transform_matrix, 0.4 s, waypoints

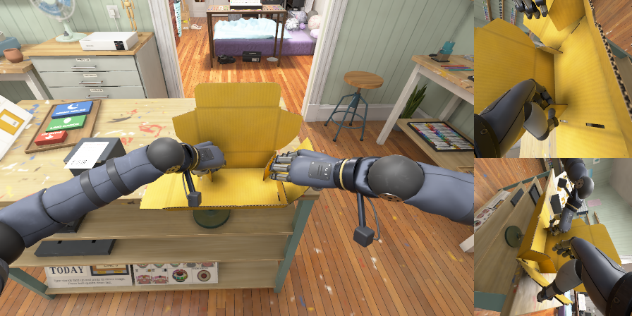R 502 -149 96, 63 2 -77, 19 97 17, 93, tips 14 -10 124, 21 99 125, 4 98 125, -13 99 122, -27 96 107. L 594 70 32, 44 18 -88, -47 88 -5, 0, tips 15 -37 105, 19 -52 107, 7 -45 63, -10 -43 56, -22 -41 51. Base. Head -1 42. Camera 132 -2 499, 74 -1 -67, -2 -100 0
right matrix: -0.752 0.186 0.632 0.502 0.253 0.967 0.016 -0.149 -0.608 0.172 -0.775 0.096; gripper: 0.093; thumb: 0.014 -0.010 0.124; index: 0.021 0.099 0.125; middle: 0.004 0.098 0.125; ring: -0.013 0.099 0.122; little: -0.027 0.096 0.107
left matrix: -0.764 -0.469 0.442 0.594 -0.437 0.881 0.181 0.070 -0.474 -0.055 -0.879 0.032; gripper: 0.000; thumb: 0.015 -0.037 0.105; index: 0.019 -0.052 0.107; middle: 0.007 -0.045 0.063; ring: -0.010 -0.043 0.056; little: -0.022 -0.041 0.051
base: 0.000 0.000 0.000
head: -0.019 0.731

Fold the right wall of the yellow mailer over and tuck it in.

right matrix: -0.759 0.079 0.647 0.499 0.131 0.991 0.033 -0.138 -0.638 0.110 -0.762 0.097; gripper: 0.089; thumb: 0.014 -0.004 0.125; index: 0.021 0.100 0.125; middle: 0.004 0.099 0.125; ring: -0.013 0.100 0.122; little: -0.028 0.100 0.105
left matrix: -0.768 -0.468 0.437 0.597 -0.433 0.882 0.183 0.072 -0.471 -0.049 -0.881 0.032; thumb: 0.021 -0.060 0.090; index: 0.025 -0.031 0.090
